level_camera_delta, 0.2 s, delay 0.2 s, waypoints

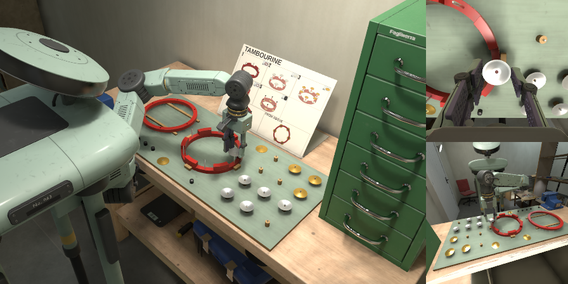R 86 836 1034, 0 100 0, 72 0 -69, 43. Base. Camera 929, 1 62 79, 100 -1 0

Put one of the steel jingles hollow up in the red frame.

R500516501500501500497 B499500500
